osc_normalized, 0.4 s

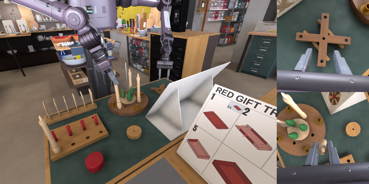R 488 -74 216, 13 35 -93, 95 -33 1, 18. L 383 334 83, 36 -36 -86, -71 -71 0, 46. Base. Camera 1029 -287 483, -73 46 -50, 54 84 -3

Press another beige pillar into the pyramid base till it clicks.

[-0.197, 0.312, -0.075, -0.053, 0.012, 0.024, 1.00, 0.000, 0.002, -0.001, 0.000, 0.000, 0.000, 0.16, 0.000, 0.000, 0.000]
